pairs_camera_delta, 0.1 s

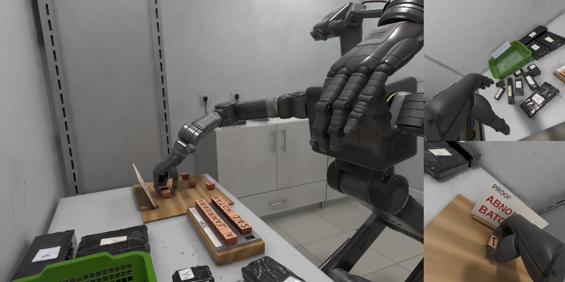R -163 181 1000, 5 98 21, -97 10 -23, 14, tips 15 26 125, 15 67 126, 6 43 74, -10 40 66, -21 39 59. L 189 -10 371, 5 98 21, 92 -13 36, 96, tips 15 12 123, 21 -106 124, 4 -106 125, -13 -107 122, -28 -104 102. Base. Camera 415, -5 -98 -21

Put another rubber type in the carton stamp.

R: position x=+0 y=-13 z=-3 grip=-14 thumb thumb_x=+0 thumb_y=+4 thumb_z=+0 index index_x=+0 index_y=-3 index_z=-1 middle middle_x=+0 middle_y=+0 middle_z=+0 ring ring_x=+0 ring_y=+0 ring_z=+0 little little_x=+0 little_y=+0 little_z=+0 | L: position x=+0 y=+1 z=+0 rotation rx=+0.1 ry=+0.0 rz=+0.0 | base forward=+0 left=+0 turn_left=+0.0
